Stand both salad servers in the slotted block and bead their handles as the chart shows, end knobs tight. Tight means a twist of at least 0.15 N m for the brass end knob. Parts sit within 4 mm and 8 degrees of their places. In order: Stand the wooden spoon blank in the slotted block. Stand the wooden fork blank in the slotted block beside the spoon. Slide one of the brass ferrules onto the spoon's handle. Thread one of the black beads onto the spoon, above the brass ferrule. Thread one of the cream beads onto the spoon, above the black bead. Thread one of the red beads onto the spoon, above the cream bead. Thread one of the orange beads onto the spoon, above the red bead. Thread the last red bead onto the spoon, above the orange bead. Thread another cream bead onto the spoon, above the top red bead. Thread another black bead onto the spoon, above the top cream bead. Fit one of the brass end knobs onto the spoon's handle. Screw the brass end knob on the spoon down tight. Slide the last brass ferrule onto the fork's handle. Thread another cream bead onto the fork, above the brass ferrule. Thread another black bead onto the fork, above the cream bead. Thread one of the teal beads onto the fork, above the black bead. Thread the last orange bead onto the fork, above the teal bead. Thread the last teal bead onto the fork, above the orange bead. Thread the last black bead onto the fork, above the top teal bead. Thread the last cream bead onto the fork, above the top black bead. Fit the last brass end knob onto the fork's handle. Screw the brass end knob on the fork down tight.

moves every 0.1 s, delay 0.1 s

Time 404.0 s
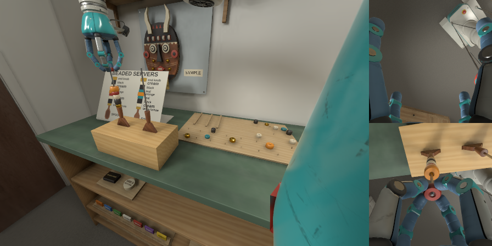C526 R441508354500600500527500404018t500487623i516500623m500519623r485500623e510462337 L402461258501600500567500575126t500573623i573500623m500427623r427500623e396436191 E451526

R501523499i491502496m501490496r507502497
R501518499i491502496m501490496r507502497
R501509499i491502496m501490495r507502496
R501502499i491502496m501490495r507502496
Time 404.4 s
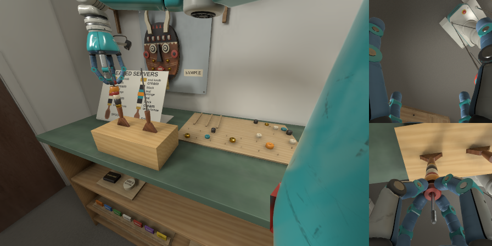C526 R441518354500600500527500404018t500487623i516500623m500519623r485500623e511467338 L402461258501600500567500575126t500573623i573500623m500427623r427500623e396436191 E451526

Ri491502496m501490496r507502497
Ri491502496m501490496r507502497
Rt500504498i493502497m501493497r505502498
Rt500501499i498501499m500497499r502501499
